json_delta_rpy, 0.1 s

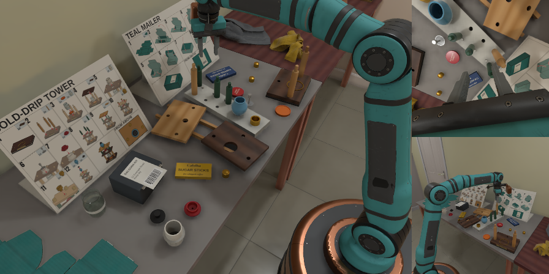R 812 -78 212, -1 0 -100, 64 77 -1, 44. Camera 210 736 821, 42 -55 -72, -80 -60 0

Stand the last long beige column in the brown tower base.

{"arm": {"position": {"x": 6.8, "y": 4.4, "z": -4.0}}}
